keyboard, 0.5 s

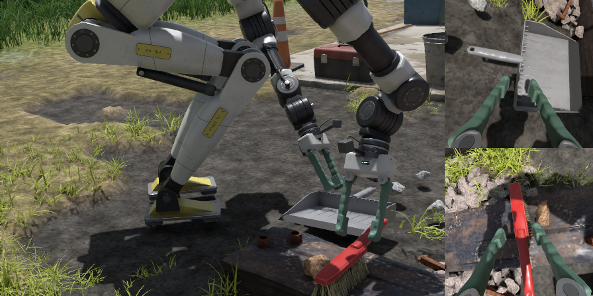R 249 545 1046, -27 84 -46, -76 11 64, 58. L 292 646 1542, 32 77 -55, -65 -25 -72, 41. Camera 724, -2 32 95, 100 6 0

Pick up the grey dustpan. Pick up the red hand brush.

R> a4 f29 s6 x5 L> d6 f39 s16 k1 e1 x11
